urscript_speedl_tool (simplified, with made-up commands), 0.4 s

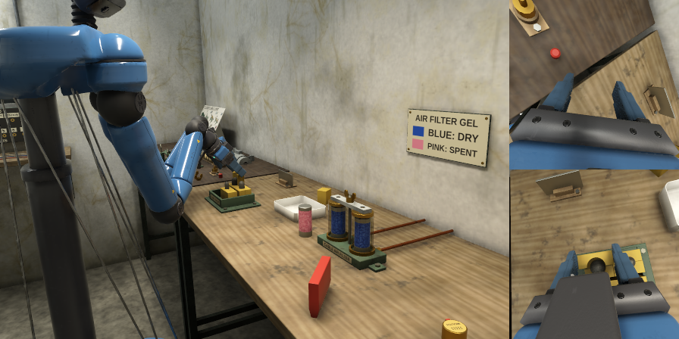R -76 343 1441, 61 74 27, 41 0 -91, 58. L -138 368 1703, 43 82 37, 89 -33 -31, 66. Base. Camera 451, -1 23 97, 100 5 0

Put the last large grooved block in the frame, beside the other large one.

right: speedl(in_tool([-0.041, -0.001, 0.044, 0.00, 0.00, 0.00]), a=5)
right: rq_move(123)
left: speedl(in_tool([0.000, 0.000, 0.000, 0.00, 0.00, 0.00]), a=5)
left: rq_move(77)
set_base([0.000, 0.000, 0.000])
